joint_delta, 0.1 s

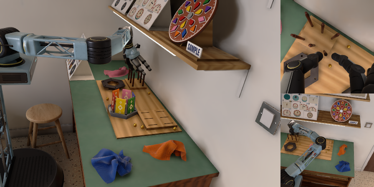R joints 33 85 90 100 79 -76 -53, 818 197 166, 34 10 -94, 50 -86 9, 23, tips 0 -24 176, 30 124 157, 0 22 178, -30 124 157. Torso joints 564. Base. Camera 356 -1284 748, 30 84 -45, 95 -28 12

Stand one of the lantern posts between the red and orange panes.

R500504494501495505502501t500500500i500500500m500500500r500500501 B500500500
